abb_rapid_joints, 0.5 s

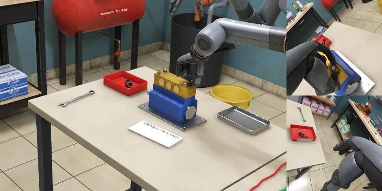R joints 9 10 -17 135 -1 -106 22, 479 -174 263, 0 0 -100, 100 0 0, 96, tips 17 -13 122, 29 106 123, 6 107 125, -18 107 121. L joints 9 73 -24 119 86 -52 -29, 479 257 141, -2 0 -100, -49 87 1, 8, tips 17 -29 108, 25 -64 109, 6 -44 74, -13 -40 66. Torso joints 739. Base. Camera 634 1745 787, 0 -90 -43, -100 -3 5
T_ROB_R: MoveAbsJ [9.4,9.6,-17.5,135.0,-1.5,-106.1,21.8], vmax, fine, tool0;
T_ROB_R: g_MoveTo 96.0;
T_ROB_R: Set_thumb [16.9,-12.7,121.9];
T_ROB_R: Set_index [29.1,106.0,123.5];
T_ROB_R: Set_middle [5.6,107.0,124.6];
T_ROB_R: Set_ring [-18.0,106.8,121.1];
T_ROB_L: MoveAbsJ [9.2,73.3,-24.4,119.4,86.0,-52.5,-29.3], vmax, fine, tool0;
T_ROB_L: g_MoveTo 8.3;
T_ROB_L: Set_thumb [17.0,-29.0,107.6];
T_ROB_L: Set_index [25.5,-63.7,108.9];
T_ROB_L: Set_middle [5.6,-44.0,74.2];
T_ROB_L: Set_ring [-13.1,-40.2,66.2];
Set_torso [738.8];
Set_base [0.0,0.0,0.0];

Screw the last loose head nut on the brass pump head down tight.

T_ROB_R: MoveAbsJ [9.4,9.6,-17.5,134.9,-1.5,-106.0,21.8], vmax, fine, tool0;
T_ROB_L: MoveAbsJ [-4.1,61.1,-23.8,130.7,25.8,-61.9,44.7], vmax, fine, tool0;
T_ROB_L: g_MoveTo 1.8;
T_ROB_L: Set_thumb [17.0,-33.1,107.6];
T_ROB_L: Set_index [24.5,-59.2,108.9];
T_ROB_L: Set_middle [5.6,-44.0,74.8];
T_ROB_L: Set_ring [-13.3,-40.3,65.7];
Set_base [-0.1,0.1,0.0];
